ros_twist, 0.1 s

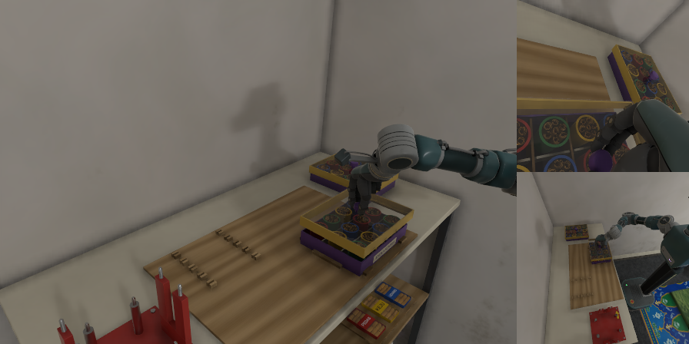R 508 -264 956, 0 -1 -100, 77 -64 0, 18, tips 15 29 124, 23 61 125, 6 63 125, -10 42 56, -22 42 51. Base. Camera 138 457 1412, 64 -64 -43, -70 -71 2

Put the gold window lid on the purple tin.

twist: {linear: {x: 0.025, y: 0.016, z: -0.034}, angular: {x: -0.13, y: 0.23, z: 0.07}}
gripper: {position: 0.003}
thumb: {thumb_x: -0.018, thumb_y: -0.021, thumb_z: 0.013}
index: {index_x: 0.000, index_y: 0.000, index_z: 0.000}
middle: {middle_x: 0.004, middle_y: 0.016, middle_z: 0.002}
ring: {ring_x: 0.000, ring_y: 0.000, ring_z: 0.000}
little: {little_x: 0.000, little_y: 0.000, little_z: 0.000}
cmd_vel: {linear: {x: 0.000, y: 0.000}, angular: {z: 0.00}}
